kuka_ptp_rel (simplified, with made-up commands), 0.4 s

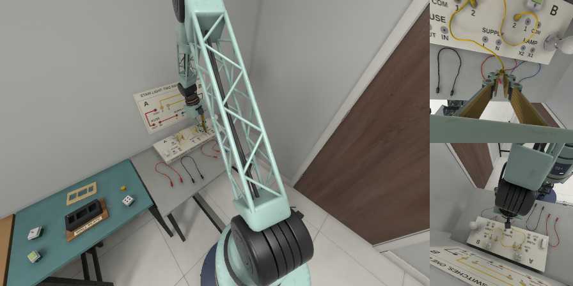R joints 19 45 102 -21 41 -6, 721 -322 963, -16 -19 -97, 9 -98 18, 11. Torso joints 197. Base. Camera 42 156 1631, 55 -47 -69, -65 -76 0

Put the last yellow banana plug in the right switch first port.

PTP_REL {A1 3.27, A2 -3.70, A3 4.09, A4 3.24, A5 -15.44, A6 2.29}
GRIP(0.0)
